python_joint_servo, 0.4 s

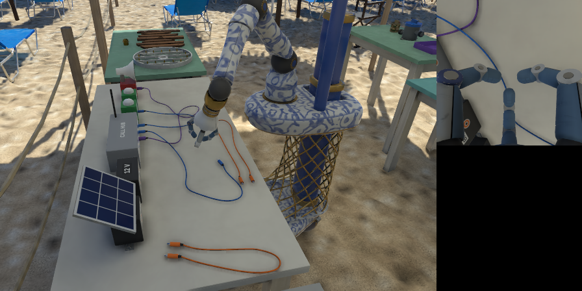R joints -30 38 14 100 -42 51 -58, 487 245 83, 26 -28 -92, -58 72 -38, 26, tips 0 -21 133, 18 10 132, -18 10 132. Torso joints 523. Base. Camera 656 1270 735, -20 -82 -54, -97 23 1
arm.servo_j([-0.531, 0.666, 0.248, 1.744, -0.733, 0.886, -1.013])
arm.gripper.move(0.026)
arm.move_thumb(0.000, -0.021, 0.133)
arm.move_index(0.018, 0.010, 0.132)
arm.move_middle(-0.018, 0.010, 0.132)
torso.move(0.523)
base.move(0.000, 0.000, 0.000)

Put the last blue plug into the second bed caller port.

arm.servo_j([-0.682, 0.826, 0.245, 1.584, -0.555, 0.991, -0.639])
arm.gripper.move(0.025)
arm.move_thumb(0.000, -0.022, 0.132)
